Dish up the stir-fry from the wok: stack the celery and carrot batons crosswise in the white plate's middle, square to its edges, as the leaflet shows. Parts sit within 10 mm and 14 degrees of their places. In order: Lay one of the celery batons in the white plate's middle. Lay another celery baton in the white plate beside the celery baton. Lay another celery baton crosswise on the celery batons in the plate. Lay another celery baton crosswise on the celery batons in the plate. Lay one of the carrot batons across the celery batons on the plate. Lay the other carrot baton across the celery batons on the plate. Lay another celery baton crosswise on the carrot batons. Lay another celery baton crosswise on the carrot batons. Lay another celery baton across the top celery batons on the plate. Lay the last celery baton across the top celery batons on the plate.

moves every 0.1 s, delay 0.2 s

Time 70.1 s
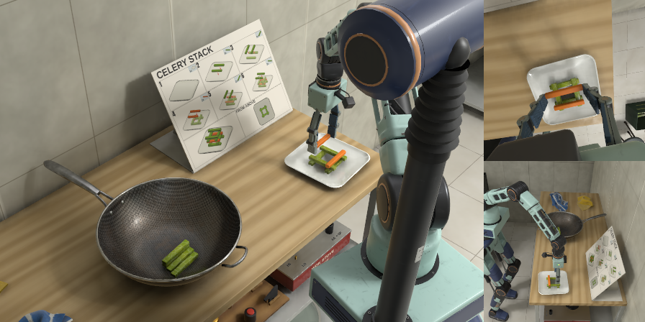C540 R559789614500600499564501576084e570665545

R500500500
hold
hold
R500503500
R500506500
R500510500
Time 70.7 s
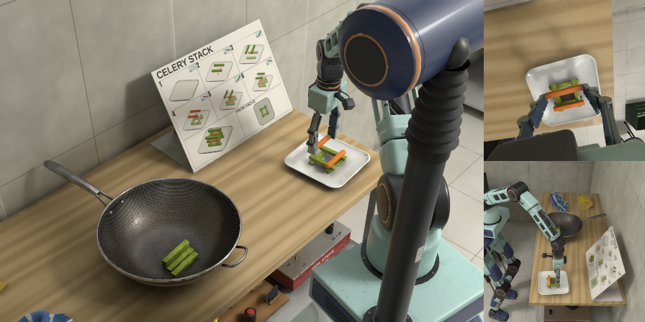C540 R559789614500600500564500576084e570665546

R501511499
R501510499501500500500
R500508500
R500505500
R500503501
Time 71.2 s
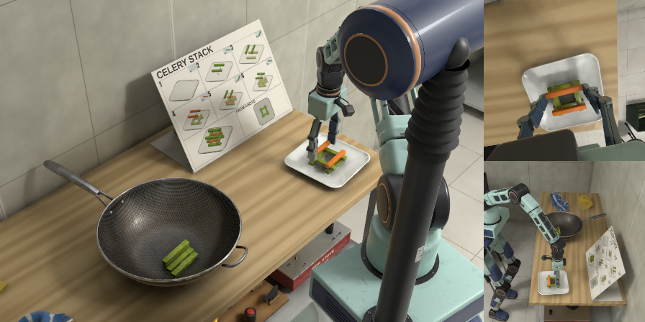C540 R559794614500600500564500576084e570668547

hold
hold
hold
R500500500500500500515
hold
hold
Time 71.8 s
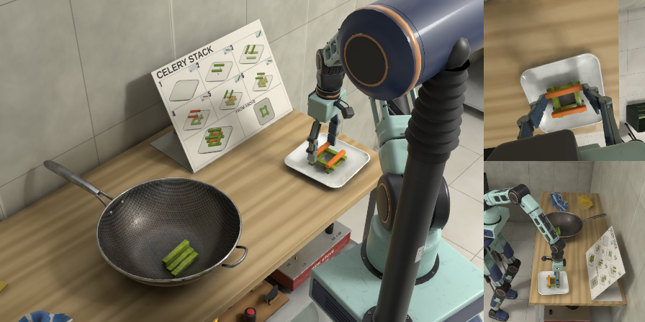C540 R559795614500600501564500576084e570668548

hold
R499497499
R497490497
R491482491
R481476482
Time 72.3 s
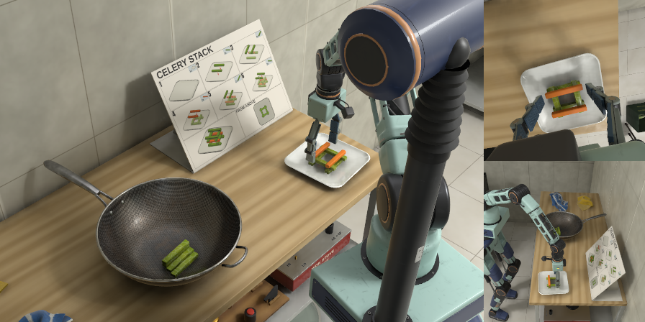C540 R559795614500600501564500576100e570668547

R473475474
R467477468499499499500
R465481465
R464484464
R463486463
